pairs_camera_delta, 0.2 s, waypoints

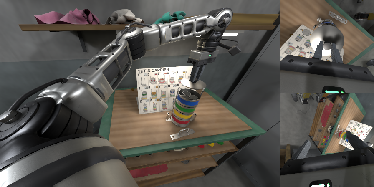R 309 163 -83, -26 42 87, -66 -73 16, 110. L 250 -69 429, 0 81 58, -88 27 -38, 24. Base. Head 49 35. Camera 1352, 0 -81 -58

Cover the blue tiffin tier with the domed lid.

R: position x=+0 y=+0 z=+0 | L: position x=+0 y=+5 z=+4 rotation rx=-0.5 ry=+0.3 rz=-0.4 grip=-24 | base forward=+0 left=+0 turn_left=+0.0 | head pan=-0.1 tilt=+0.0
